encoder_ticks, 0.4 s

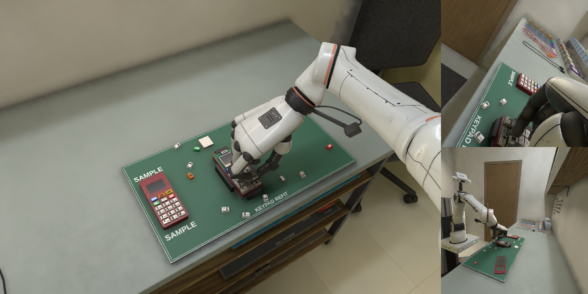R joints 20 23 85 7 104 -146, 597 -50 39, 1 7 -100, 9 99 7, 0, tips 24 51 155, 25 82 157, 9 62 96, -14 58 85, -31 57 77. Torso joints 331. Base. Camera 262 267 688, 53 -35 -77, -50 -86 5
2280,2315,3010,2126,3228,393,0,24,51,155,25,82,157,9,62,96,-14,58,85,-31,57,77,331,0,0,2048

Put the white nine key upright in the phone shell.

2280,2316,3013,2128,3224,392,0,24,55,154,26,80,155,9,62,96,-15,59,85,-30,58,78,331,0,0,2048
